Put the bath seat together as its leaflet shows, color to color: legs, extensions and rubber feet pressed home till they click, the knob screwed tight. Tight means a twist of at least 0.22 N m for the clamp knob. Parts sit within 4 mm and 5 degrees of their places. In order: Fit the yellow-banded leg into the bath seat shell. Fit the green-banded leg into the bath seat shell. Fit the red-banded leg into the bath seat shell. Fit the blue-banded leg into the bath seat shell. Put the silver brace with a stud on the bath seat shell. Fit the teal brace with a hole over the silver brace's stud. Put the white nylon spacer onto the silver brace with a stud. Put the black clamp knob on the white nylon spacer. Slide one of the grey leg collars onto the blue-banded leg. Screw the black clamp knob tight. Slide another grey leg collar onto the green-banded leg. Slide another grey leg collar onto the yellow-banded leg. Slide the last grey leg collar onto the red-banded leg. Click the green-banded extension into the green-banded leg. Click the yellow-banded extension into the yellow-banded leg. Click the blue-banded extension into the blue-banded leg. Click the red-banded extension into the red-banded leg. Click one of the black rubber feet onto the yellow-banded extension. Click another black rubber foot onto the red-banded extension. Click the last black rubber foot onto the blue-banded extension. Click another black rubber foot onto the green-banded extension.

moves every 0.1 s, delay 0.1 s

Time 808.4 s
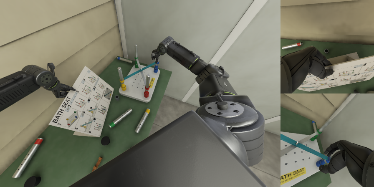C556 R535615410504600505466497594037t513514605i520564606m505564605r492534555l482533550e586575326 L403614335543581539583447517008t512478604i518458605m504455604r492464548l482465543e391552247

Lt501514500i501477500m501480501r500502506l500502506
Lt501508500i501485500m501486500r500500503l500502506
Lt500502500r500500503l500500505
Lt500498500i501498500r500500502l500500504
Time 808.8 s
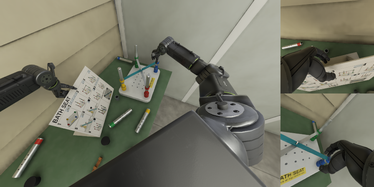C556 R535615410504600505466497594037t513514605i520564606m505564605r491534555l482533550e586575326 L403614335543581539583447517041t513489604i519435605m505435605r492465553l482467549e391552248

Ll501500504
Lr500500502
L498496497r500500502
L494489493r500501502l500500501
Re497501501 L490480490e495484491
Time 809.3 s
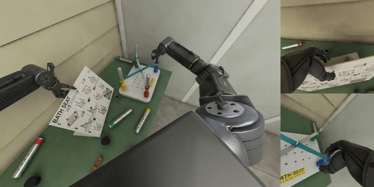C556 R535615410504600505466497594037t513514605i520564606m505564605r492534555l482533550e586575325 L402613334543581539583447517040t513487604i520435605m505434605r492466556l483467553e390551247

L486473486l500500498e494478489
L485471485r500500499e494475487
L486473486l500500498e495477487
L489479489e497482491
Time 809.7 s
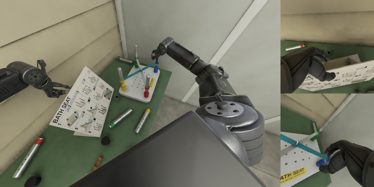C556 R535615410504600505466497594037t513514605i520564606m505564605r492534555l482533550e586576325 L398606330543581539583447517040t513487604i520435605m505434605r492466555l482467551e388545242

L493486493l500500499
hold
hold
hold
